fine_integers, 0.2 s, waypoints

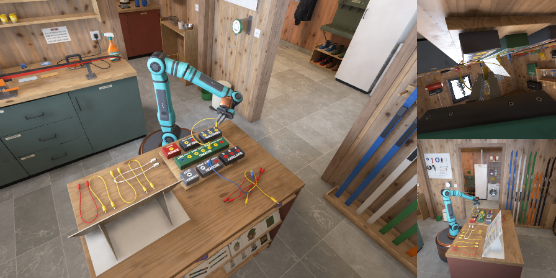R 378 282 108, 66 -69 -30, 72 69 0, 11. Base. Camera 1442 -65 979, -71 20 -67, 23 97 4
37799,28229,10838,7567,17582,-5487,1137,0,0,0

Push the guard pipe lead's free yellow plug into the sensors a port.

37723,28180,10568,7569,17582,-5487,13,10,11,0
